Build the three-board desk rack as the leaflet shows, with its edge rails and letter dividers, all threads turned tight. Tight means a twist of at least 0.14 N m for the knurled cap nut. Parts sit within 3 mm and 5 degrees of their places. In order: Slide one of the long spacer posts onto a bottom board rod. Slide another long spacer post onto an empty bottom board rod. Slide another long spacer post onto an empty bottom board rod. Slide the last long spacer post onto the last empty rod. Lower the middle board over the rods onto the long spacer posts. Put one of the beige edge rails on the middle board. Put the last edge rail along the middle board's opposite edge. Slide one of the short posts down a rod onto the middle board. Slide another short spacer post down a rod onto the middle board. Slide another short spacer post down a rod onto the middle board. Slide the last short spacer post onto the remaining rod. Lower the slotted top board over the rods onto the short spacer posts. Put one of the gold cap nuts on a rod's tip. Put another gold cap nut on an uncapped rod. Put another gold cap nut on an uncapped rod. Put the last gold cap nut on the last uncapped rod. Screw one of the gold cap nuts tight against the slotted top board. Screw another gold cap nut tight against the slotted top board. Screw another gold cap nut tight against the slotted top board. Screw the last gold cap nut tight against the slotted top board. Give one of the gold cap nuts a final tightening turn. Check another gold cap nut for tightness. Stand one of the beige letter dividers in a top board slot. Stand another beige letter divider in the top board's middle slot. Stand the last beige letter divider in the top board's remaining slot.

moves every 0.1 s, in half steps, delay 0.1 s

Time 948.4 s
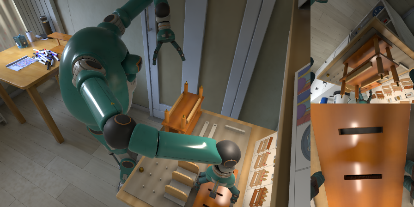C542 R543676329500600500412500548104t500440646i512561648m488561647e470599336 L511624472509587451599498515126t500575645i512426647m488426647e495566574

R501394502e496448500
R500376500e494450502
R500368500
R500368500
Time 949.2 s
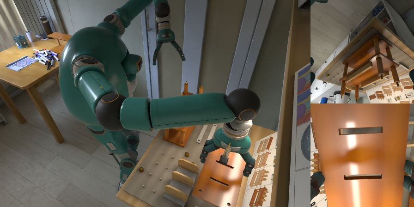C542 R543625329501600500412501548104t500440646i512561648m488561647e470580340 L511624472509587451599498515126t500575645i512426647m488426647e495566574

R494388530
R488414558
R484450592501500502500
R479480617
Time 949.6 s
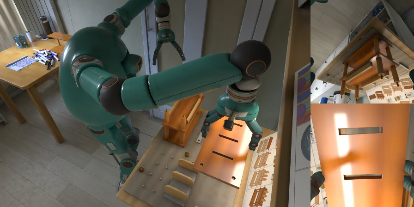C542 R541603338501600500412501548104t500440646i512561648m488561647e471573342 L511624472509587451599498515126t500575645i512426647m488426647e495566574

R475498630e487492494
R474502632e494488500
R476502632
R476500632
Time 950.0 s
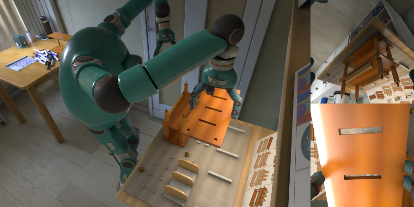C542 R536602365500600499412501548104t500440646i512561648m488561647e470572342 L511624472509587451599498515126t500575645i512426647m488426647e495566574

R475514630
R475530625503498503500
R480558615
R483582601
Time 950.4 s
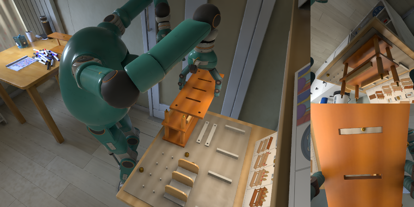C542 R530606391500600499412501548104t500440646i512561648m488561647e476572346 L511624472509587451599498515126t500575645i512426647m488426647e495566574

R482596593
R484594586
R486580570e531522518
R490562551
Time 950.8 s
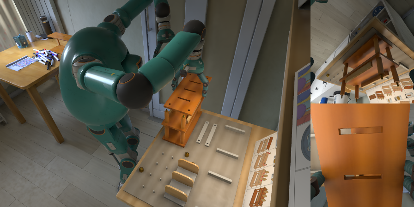C542 R526626410500600499412501547104t500440646i512561648m488561647e484578350 L511624472509587451599498515126t500575645i512426647m488426647e495566574

R495532526
hold
R500500500502500499500
hold
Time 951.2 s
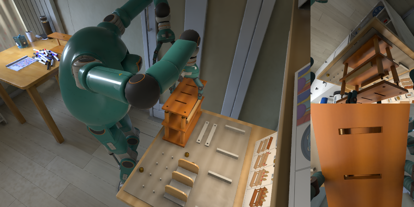C542 R525632415500600499412500548104t500440646i512561648m488561647e486579351 L511624472509587451599498515126t500575645i512426647m488426647e495566574

hold
R498506501497500499500
R496514501495502498500
R496516501
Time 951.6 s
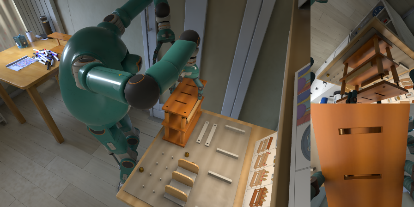C542 R525633415501600499412501548104t500440646i512561648m488561647e486580352 L511624472509587451599498515126t500575645i512426647m488426647e495566574

R498514501498500501500
Rm500475502
R500502500
hold
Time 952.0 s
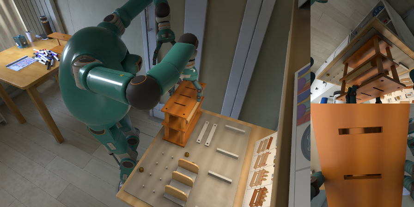C542 R525635415501600497412502548104t500440646i512561648m488561647e487580352 L511624472509587451599498515126t500575645i512426647m488426647e495566574

hold
R500508500
R498516501
R498514501
hold
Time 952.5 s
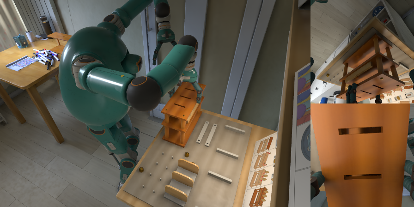C542 R525638415501600497412502548104t500440646i512561648m488561647e487581352 L511624472509587451599498515126t500575645i512426647m488426647e495566574

hold
Rt500522501i500485502m500481502
Rt500507501i500495501m500494501
Rt500499500i500501500m500501500
Rt500498500i500502500m500502500
Rt500497500i500503500m500503500
Rt500496500i500504500m500504500
Rt500491500i500507500m500507500
Ri500505500m500505500
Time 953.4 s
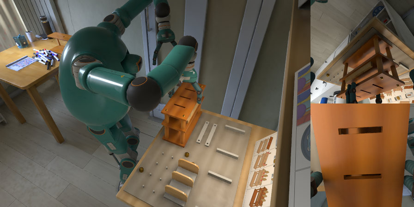C542 R525638415501600497412502548114t500435646i512566648m488566647e487581352 L511624472509587451599498515126t500575645i512426647m488426647e495566574

Rt500495499i500502499
Ri500500499
R500498500
R500480500
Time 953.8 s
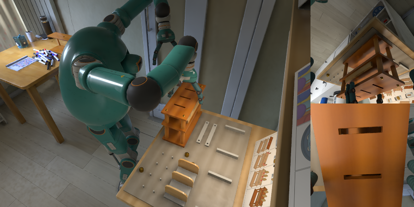C542 R525638415501600497412502548124t500429646i512570647m488570647e487581352 L511624472509587451599498515126t500575645i512426647m488426647e495566574

R500466500
R500472500
hold
hold
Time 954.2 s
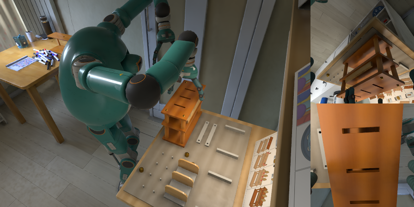C542 R525633416501600497412502548125t500428645i512570647m488570647e486579352 L511624472509587451599498515126t500575645i512426647m488426647e495566574

hold
R500496472t500509500i500492500m500492500
R500492444500498500500t500513500i500488500m500488500
R500488421502496499500i500488500m500489500
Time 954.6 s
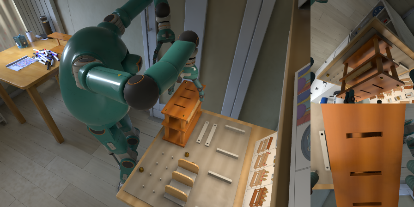C542 R525632410501600497412502547110t500436646i512563647m488563647e483579349 L511624472509587451599498515126t500575645i512426647m488426647e495566574

R500486410502496499500t500508500i500489500m500490500
R501486401500496500500t500505500i500488500m500489500
R502486400501494502500t500505500i500488500m500489500
R501486403501494502500t500505500i500488500m500489500
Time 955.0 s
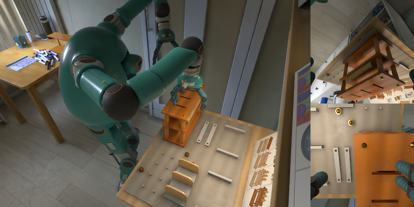C542 R525629390500600499410501544088t500445646i512549647m488550647e470579340 L511624472509587451599498515126t500575645i512426647m488426647e495566574

R500488412500496500500t500507500i500488500m500489500
R499494430t500508500i500488500m500489500
R500502449498498501500t500509500i500488500m500489500
R502530465498496501500t500509500i500488500m500488500e482500492
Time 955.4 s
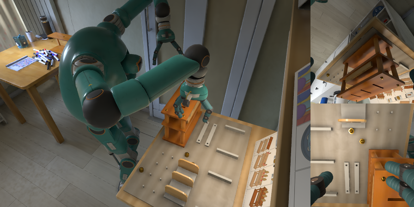C542 R525628374500600499409500542066t500453646i512535647m488538647e461579336 L511624472509587451599498515126t500575645i512426647m488426647e495566574

R501562476500496500500t500509500i500488500m500488500
R501582480500496500500t500510500i500489500m500487500
R498590479500496500500t500512500i500494500m500494500
R499598485501494502500t500512500i500495500m500494500
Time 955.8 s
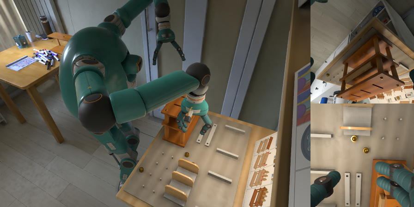C542 R525644369499600499408500539042t500465646i512523647m488525647e459582334 L511624472509587451599498515126t500575645i512426647m488426647e495566574

R499600492t500512500i500498500m500496500
R497598499502496499500t500503499i500496499m500495499
R497588503502496499500t500510497i500491497m500489497
R497574508500496500500t500502499i500499499m500498499
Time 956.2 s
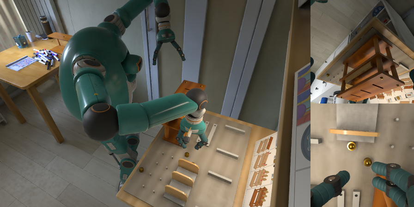C542 R525664369498600501407498536027t500475645i512518646m488519646e461589333 L511624472509587451599498515126t500575645i512426647m488426647e495566574

R497556508t500509498i500495499m500495499
R498532507t500500501i500505501m500505501
Rt500501500i500500501m500501500
R500500500t500498501i500504501m500504501
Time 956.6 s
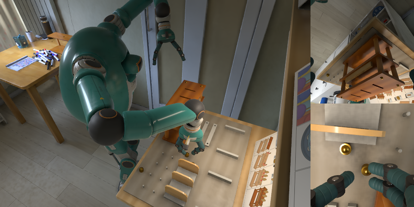C542 R525672370498600500406498535021t500480644i512518646m488518646e463592333 L511624472509587451599498515126t500575645i512426647m488426647e495566574

Rt500499501
R500504500
R499522509
R498542516m500501500
R499542513e515514505
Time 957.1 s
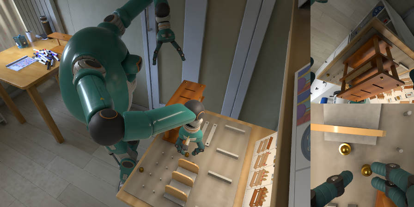C542 R524675371499600500406498535024t500478645i512520646m488520646e464595334 L511624472509587451599498515126t500575645i512426647m488426647e495566574

R500530504
R501516502
hold
hold
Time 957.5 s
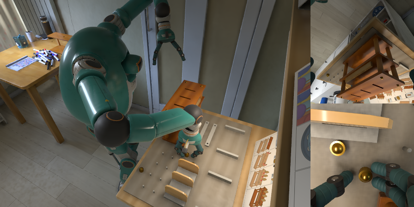C542 R524680372499600500406499535024t500479645i512520646m488520646e465595334 L511624472509587451599498515126t500575645i512426647m488426647e495566574

Ri500501501
Rt500503500i500497500m500497500
R498502501t500504500i500496500m500496500
R498500501m500496500
Rt500504500i500496500m500496500
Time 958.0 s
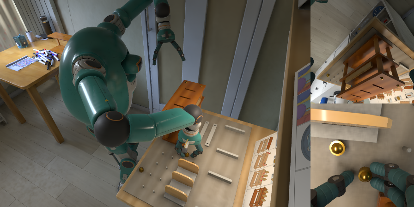C542 R524680373499600500406499535019t500481645i512517646m488517646e465595334 L511624472509587451599498515126t500575645i512426647m488426647e495567574

Rt500504500i500496500m500496500
Rt500504500i500496500m500496500
Rt500502500i500499500m500499500
Rt500506498i500496499m500496499
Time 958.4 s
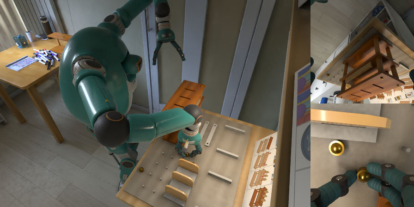C542 R524680373499600500406499535013t500484645i512514646m488514647e465595334 L511624472509587451599498515126t500575645i512426647m488426647e495566574

R500500500t500511496i500492497m500492497
R499494498t500512495i500491496m500491496
R500486496500498500500t500511495i500490496m500490496
R504470488500496500500i500491497
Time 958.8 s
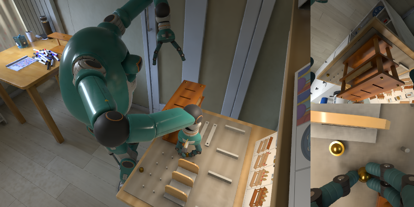C542 R524679372499600500406499535008t500487645i512512646m488513646e465595334 L511624472509587451599498515126t500575645i512426647m488426647e495566574

R506454476500490500500
R511442457500460500500
R516438447500426500500
R518438463498408501500
